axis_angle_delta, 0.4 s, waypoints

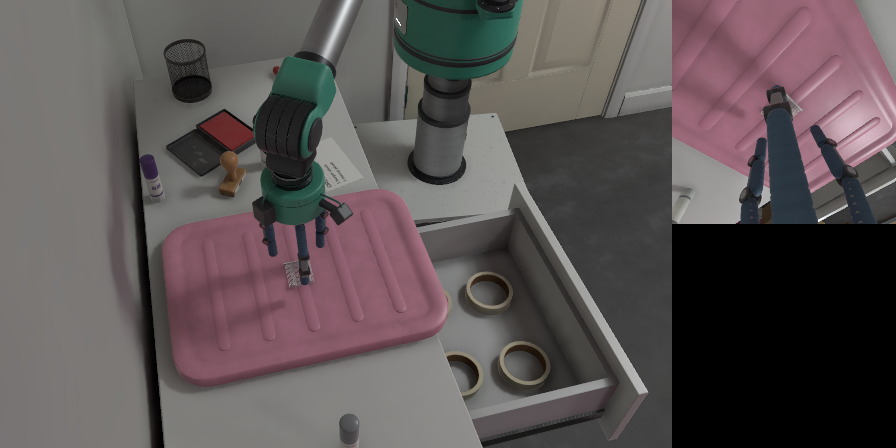R 494 892 998, 0 0 -100, 12 -99 0, 83. Camera 500 1661 1952, -6 -66 -75, -99 11 -1

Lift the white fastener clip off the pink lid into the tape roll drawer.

position: 0.0 0.0 -0.3; rotation: 0.71 -0.71 -0.02 0.3
